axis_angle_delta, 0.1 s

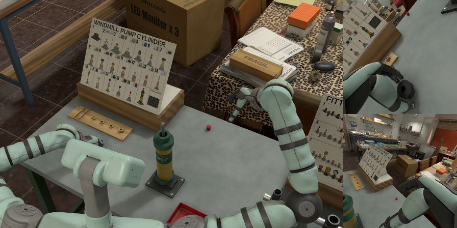R 468 -330 401, 0 54 -84, 100 0 0, 81, tips 13 -8 104, 20 87 105, 6 87 105. L 569 177 24, 0 0 -100, -84 54 0, 49, tips 12 -8 104, 20 -70 105, 5 -70 105. Base. Camera -414 -245 1214, 72 8 -69, 10 -100 -1

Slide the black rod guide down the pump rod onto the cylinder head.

right position: 0.0 0.0 0.0; thumb: 0.0 0.0 0.0; index: 0.0 0.0 0.0; middle: 0.0 0.0 0.0
left position: 0.0 0.0 -0.2; gripper: 4.9; thumb: 0.0 0.0 0.0; index: 0.0 0.0 0.0; middle: 0.0 0.0 0.0
base: 0.0 0.0 0.0
